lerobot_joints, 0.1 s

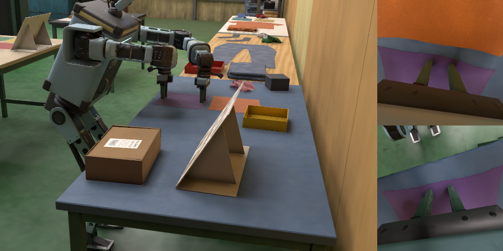R joints 112 -2 -102 103 83 -80 110, 337 85 14, 1 -1 -100, 6 100 -1, 33. L joints 110 18 -97 81 86 -81 -121, 547 69 14, 0 0 -100, -7 -100 0, 34. Torso joints 417. Base. Camera 823 -2097 662, -15 93 -34, 98 17 3
{"right_j1.pos": 111.7, "right_j2.pos": -1.9, "right_j3.pos": -101.9, "right_j4.pos": 103.1, "right_j5.pos": 83.3, "right_j6.pos": -79.8, "right_j7.pos": 109.6, "right_grip.pos": 30, "left_j1.pos": 109.8, "left_j2.pos": 18.0, "left_j3.pos": -96.7, "left_j4.pos": 80.6, "left_j5.pos": 86.2, "left_j6.pos": -80.6, "left_j7.pos": -121.0, "left_grip.pos": 31, "t1.pos": 417.2, "forward.pos": 0.0, "left.pos": 0.0, "turn_left.pos": 0.0}

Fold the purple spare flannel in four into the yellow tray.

{"right_j1.pos": 111.4, "right_j2.pos": -2.0, "right_j3.pos": -102.1, "right_j4.pos": 102.8, "right_j5.pos": 83.1, "right_j6.pos": -79.7, "right_j7.pos": 109.5, "right_grip.pos": 30, "left_j1.pos": 109.5, "left_j2.pos": 17.9, "left_j3.pos": -96.8, "left_j4.pos": 80.2, "left_j5.pos": 86.0, "left_j6.pos": -80.4, "left_j7.pos": -121.2, "left_grip.pos": 31, "t1.pos": 416.9, "forward.pos": 0.0, "left.pos": 0.1, "turn_left.pos": 0.0}
